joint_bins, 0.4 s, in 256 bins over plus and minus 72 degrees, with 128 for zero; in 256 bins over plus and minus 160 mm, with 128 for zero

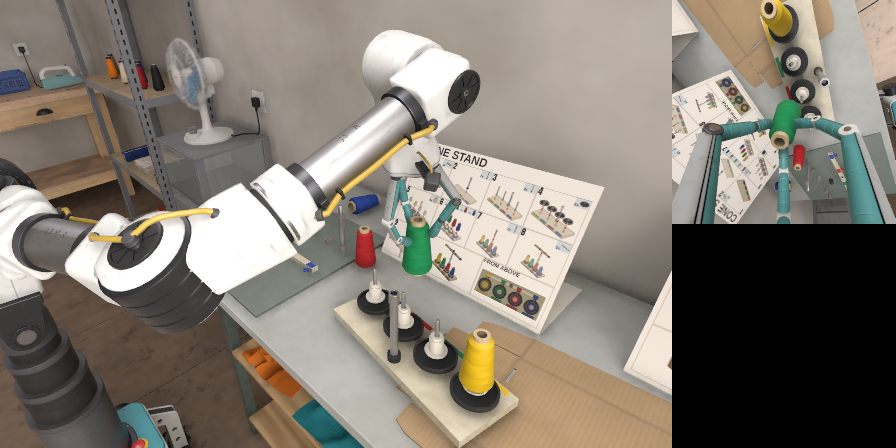R joints 108 76 -79 67 -89 99 51, 570 -571 248, 27 10 -96, -51 86 -5, 34, tips 0 -25 199, 20 11 199, -20 11 199. Torso joints 286. Base. Camera 73 -961 630, 55 67 -50, 75 -66 -6

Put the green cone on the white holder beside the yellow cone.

126 133 129 119 127 128 112 28 128 128 128 128 128 128 128 128 128 128 128 128 128
